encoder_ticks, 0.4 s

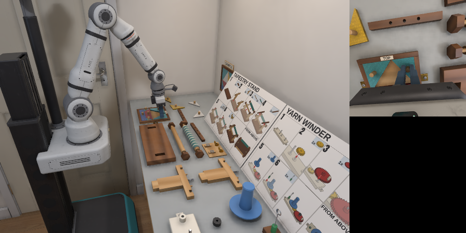R joints -14 19 129 -2 27 21, 460 94 27, 9 0 -100, -9 -100 -1, 10. Torso joints 425. Base. Camera 217 -1078 638, 23 86 -46, 96 -27 -1
1891,2260,3519,2021,2358,2291,10,425,0,0,2048

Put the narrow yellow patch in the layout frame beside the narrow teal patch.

1889,2261,3520,2009,2351,2302,25,425,0,0,2048
